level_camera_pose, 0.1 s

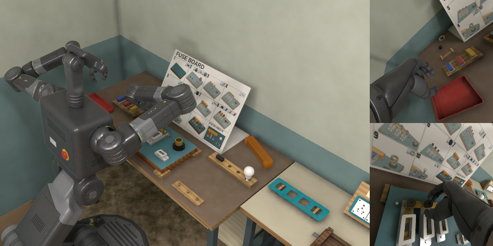R -123 1192 1522, 0 100 0, 95 0 30, 32, tips 15 24 125, 24 70 126, 6 71 126, -10 40 63, -22 39 57. L -434 1100 1769, 0 100 0, -74 0 -67, 32, tips 15 -23 124, 24 -70 125, 7 -70 125, -10 -40 66, -21 -39 59. Base. Camera 1272, 1 62 79, 100 -1 0
R469798630500600500595500530032t500500500i500500500m500500500r500500500l500500500 L391775692500600500426500433032t500500500i500500500m500500500r500500500l500500500 B500500500

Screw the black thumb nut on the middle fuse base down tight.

R469798630500600500569500573031i500501500r500500502l500500502 L392775692500600500426500433032l500500499
